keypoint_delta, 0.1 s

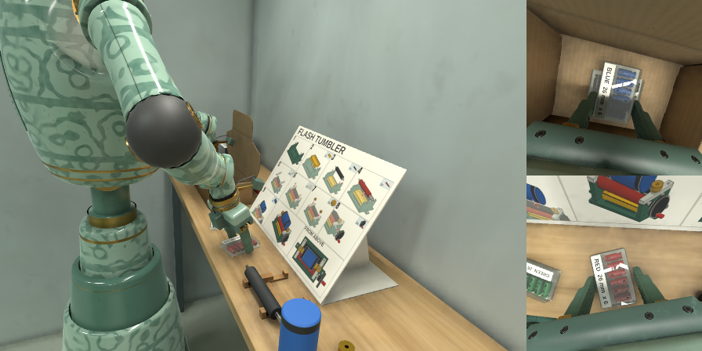R -36 424 716, 27 94 22, 63 1 -78, 60. L -139 409 1043, 18 98 7, 40 -1 -92, 55. Base. Camera 442, 2 33 94, 100 -5 0

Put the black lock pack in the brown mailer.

R500500500503501496498501503 L500500500507500485494501515
